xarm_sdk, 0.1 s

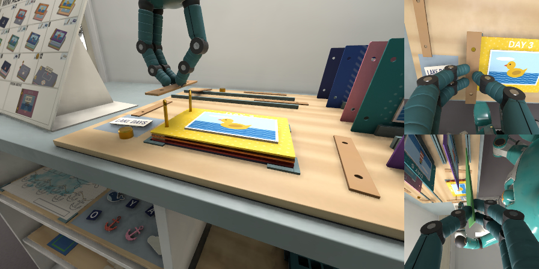R 295 -290 1051, 9 70 -71, -99 13 1, 0, tips 0 -6 145, 12 8 146, -12 7 147. L 435 124 872, 1 0 -100, -14 -99 0, 3, tips 0 9 146, 12 -11 147, -12 -11 147. Base. Head 13 25. Camera 180 21 897, 88 21 -42, 23 -97 0
right.set_servo_cartesian([294.7, -289.5, 1051.0, 179.0, 44.8, -98.3])
right.set_gripper_position(0)
right.move_thumb(0.0, -5.6, 145.0)
right.move_index(11.5, 7.6, 145.9)
right.move_middle(-11.5, 6.9, 146.6)
left.set_servo_cartesian([435.0, 123.8, 872.0, 179.8, -0.4, -8.3])
left.set_gripper_position(19)
left.move_thumb(0.0, 9.3, 145.8)
left.move_index(11.5, -10.7, 146.8)
left.move_middle(-11.5, -10.6, 146.6)
base.move(0.0, 0.0, 0.0)
head.move(13.3, 24.9)

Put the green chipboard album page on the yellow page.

right.set_servo_cartesian([294.6, -289.4, 1051.1, 179.1, 44.8, -98.3])
right.move_thumb(0.0, 19.4, 130.0)
right.move_index(11.5, -12.4, 135.0)
right.move_middle(-11.5, -15.0, 134.7)
left.set_servo_cartesian([427.5, 116.9, 868.9, 179.2, -0.1, -8.3])
left.set_gripper_position(0)
left.move_thumb(0.0, 4.1, 142.8)
left.move_index(11.5, -5.6, 145.0)
left.move_middle(-11.5, -5.8, 144.9)
